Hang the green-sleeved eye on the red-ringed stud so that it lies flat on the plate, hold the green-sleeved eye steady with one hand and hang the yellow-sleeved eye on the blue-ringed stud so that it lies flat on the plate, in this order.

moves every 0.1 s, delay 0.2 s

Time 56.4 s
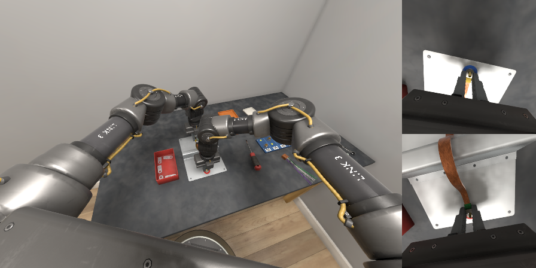C547 R509659334499600503595500531014e562563319 L495659384501600498596500529014e459565340

hold
hold
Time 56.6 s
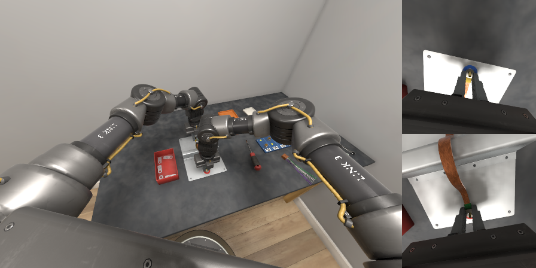C547 R509659334499600502595500531014e562563319 L495659383501600498596500529014e459565340

hold
hold
L500500500500500500512
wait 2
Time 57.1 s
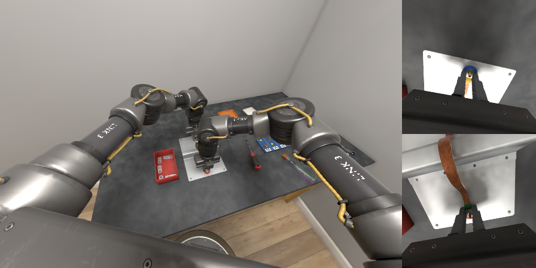C547 R509659334500600502595500531014e562563319 L495659383501600498596500529014e459565340

hold
hold
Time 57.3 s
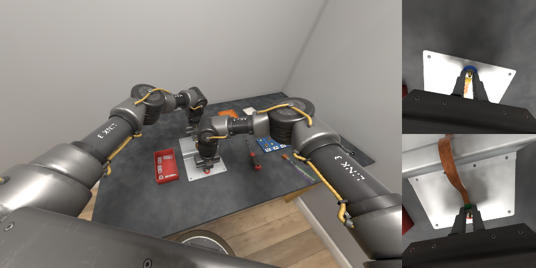C547 R509659334500600502595500531014e562563319 L495659383501600498596500529026e459565340

L500497500
L500492500
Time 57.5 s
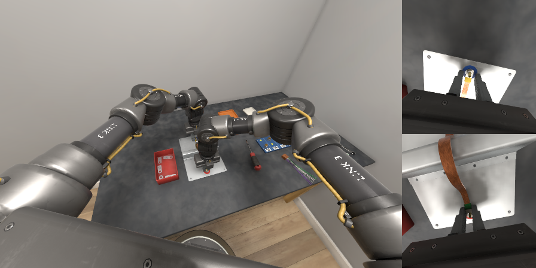C547 R509659334500600502595500531014e562563319 L495659383501600498596500529026e459565340

L500483500500501499500
R500500500500500500512 L498475499501501499519
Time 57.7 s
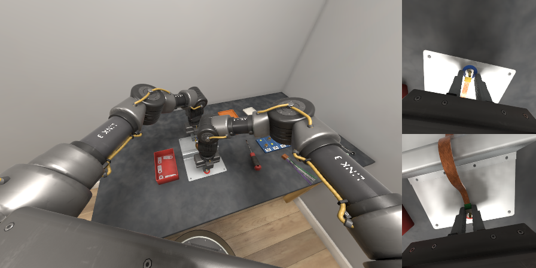C547 R509659334500600502595500531014e562563319 L495657383501600498596500529026e459564340

L494470498504500498500
L489467496509500496500
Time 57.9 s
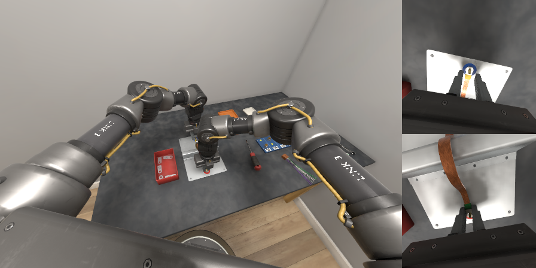C547 R509659334500600502595500531019e562563319 L494651383502600499596498528035e456560341

L484466494513500494500
L482467493515500493500
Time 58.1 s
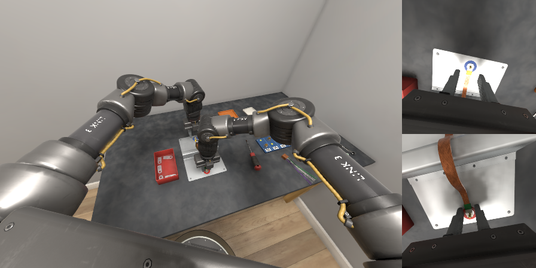C547 R509659334499600502595500531026e562563319 L492646383504600505596495528045e446555342

L484471494514500494500
L489479495510500496500
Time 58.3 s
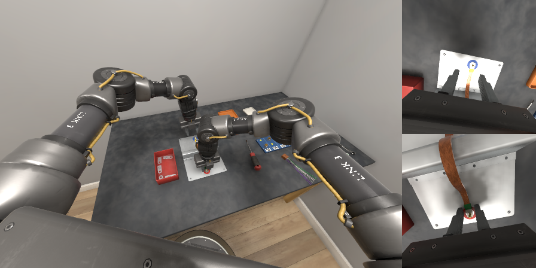C547 R509659334500600502595500531026e562563319 L489639382508598515595488527045e433551342

R501497500 L495489497506500497500
R501493500 L498496499
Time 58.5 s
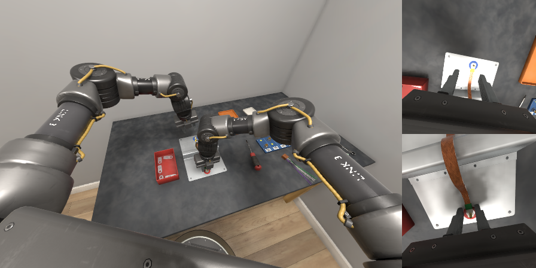C547 R509659334500600502595500531026e562563319 L486634381511597523595482526045e426549342

R501485500 L499499500500500500500
R501477500501499501519
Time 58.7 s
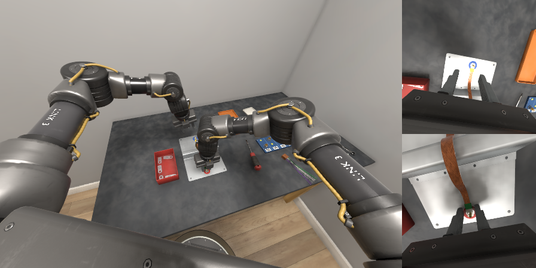C547 R509657334500600502595500531026e562562319 L485633380513596526595480526045e423549341

R504472500503497502500
R508472499506495503500 L501500499
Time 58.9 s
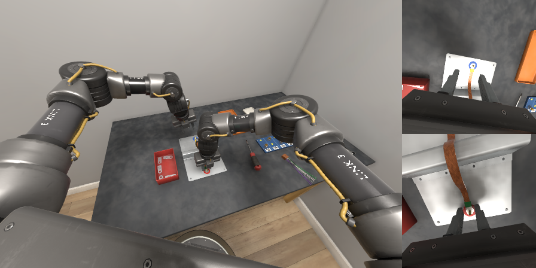C547 R509653334499600503595500531026e564559319 L486633380512596525595481526045e423548341

R511473500509492504500
R514475500511490504500
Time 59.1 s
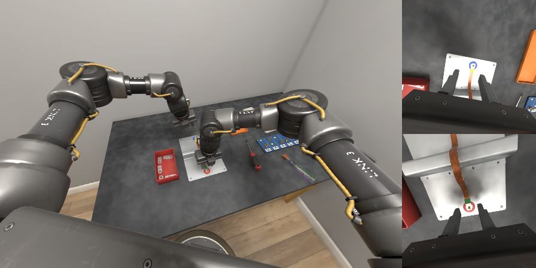C547 R511647334497600507594501534045e568555320 L486633380512596525595481526045e423548341

R516476500512489504500e531481497
R516477500512489504500e533479495
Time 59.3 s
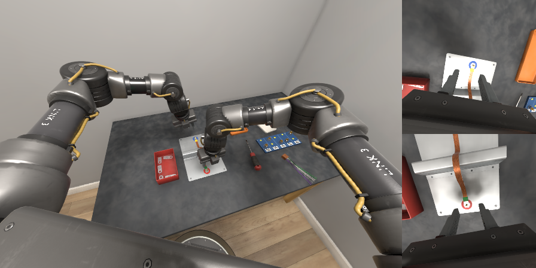C547 R513642334493599514591501541045e574551319 L486633380512596525595481526045e423548341

R513480500510491504500
R509486499508494503500
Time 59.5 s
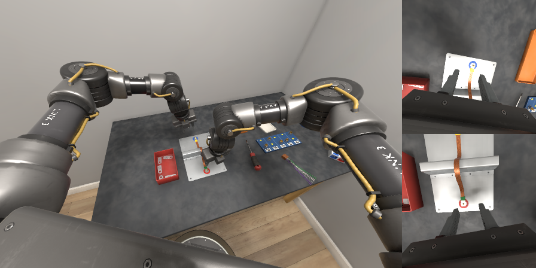C547 R517636334488596524587499549045e580546319 L486633380512596525595481526045e423548341

R505491500
R502497500502499500500
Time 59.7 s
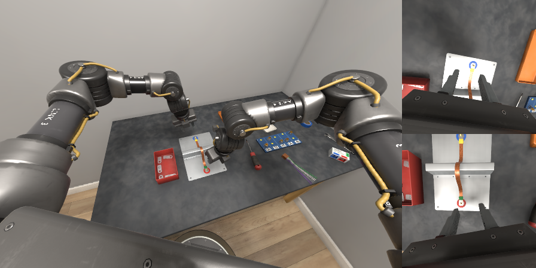C547 R519633334485595528585498552045e584544318 L486632380512596525595481526045e423548341

hold
hold
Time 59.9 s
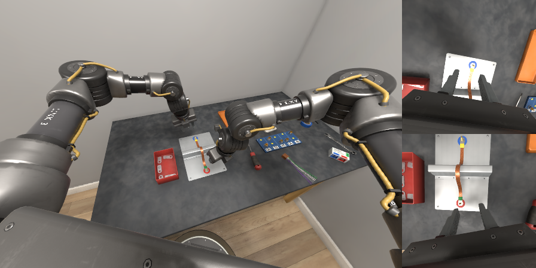C547 R519632334485595528585498552045e586543317 L486632380512596525595481526045e423548341

hold
hold
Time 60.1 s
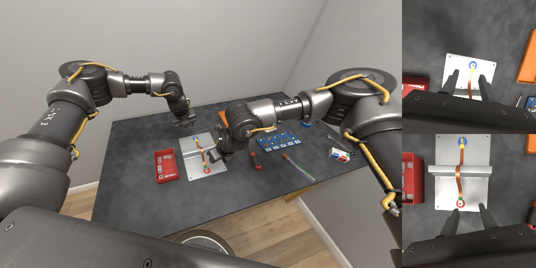C547 R519633334485595529585498553045e586543317 L486632380512596525595481526045e423548341

hold
hold
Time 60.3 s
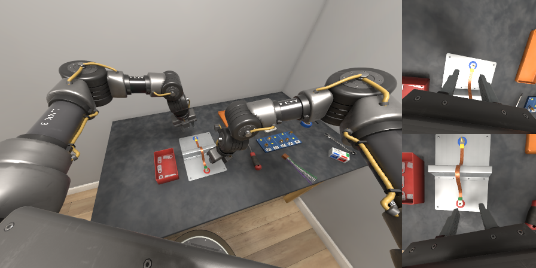C547 R519633334485595529585498552045e585543317 L486632380512596525595481526045e423548341

hold
hold
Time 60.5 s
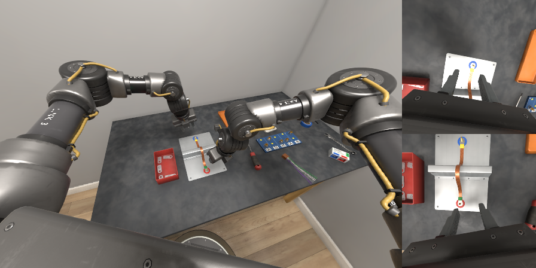C547 R519633334485595528585498552045e585543317 L486632380512596525595481526045e423548341

hold
hold
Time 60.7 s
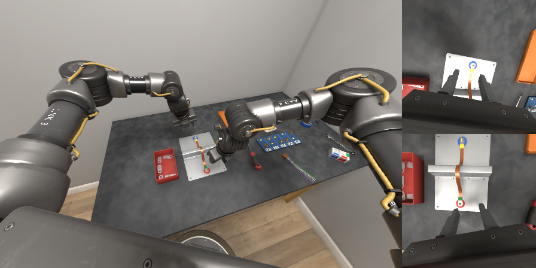C547 R519633334485595528585498552045e585543317 L486633380512596525595481526045e423548341

done
